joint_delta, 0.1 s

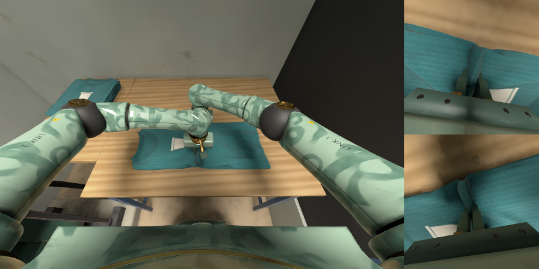R joints 78 -4 -91 44 107 -93 -101, 543 10 29, -6 1 -100, -1 -100 0, 7. L joints 80 13 -102 91 98 -91 109, 427 15 30, 0 1 -100, 0 100 1, 20. Torso joints 320. Base. Head 0 55. Camera 145 0 565, 57 0 -82, 0 -100 0

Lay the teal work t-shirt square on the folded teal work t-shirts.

R500499501498500499499493 L499499500498500500498490
